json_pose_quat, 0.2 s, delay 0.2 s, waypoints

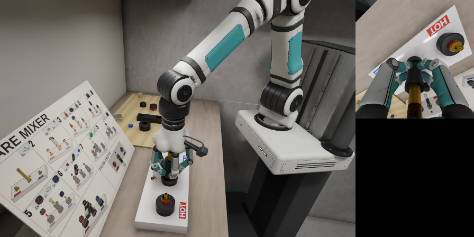R 499 198 77, 0 0 -100, 97 -24 0, 28, tips 0 -22 146, 20 -7 146, 13 18 146, -13 18 146, -21 -7 146. Base. Camera 577 654 501, -17 -86 -48, -99 15 7
{"arm": {"position": [0.499, 0.198, 0.077], "rotation": [0.000, 0.787, 0.617, 0.000], "gripper": 0.028, "thumb": [0.000, -0.022, 0.146], "index": [0.020, -0.007, 0.146], "middle": [0.013, 0.018, 0.146], "ring": [-0.013, 0.018, 0.146], "little": [-0.021, -0.007, 0.146]}, "base": [0.000, 0.000, 0.000]}

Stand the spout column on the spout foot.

{"arm": {"position": [0.499, 0.197, 0.072], "rotation": [0.000, 0.789, 0.614, -0.001], "gripper": 0.027, "thumb": [0.000, -0.023, 0.146], "ring": [-0.013, 0.018, 0.145]}, "base": [0.001, 0.001, 0.000]}
